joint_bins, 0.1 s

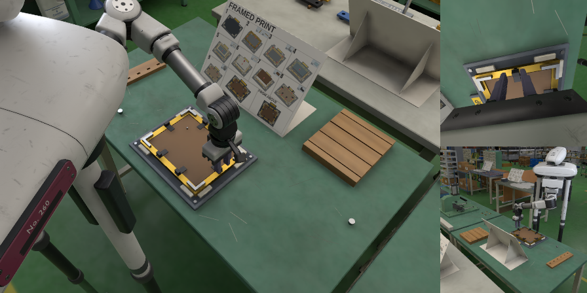R joints -10 100 105 132 93 72 -2, 448 -282 68, -1 -1 -100, -88 48 0, 28. Torso joints 672. Base. Camera -121 -432 931, 58 16 -80, 28 -96 1

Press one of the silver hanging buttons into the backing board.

141 127 125 117 123 131 117 79 128 128 128 128
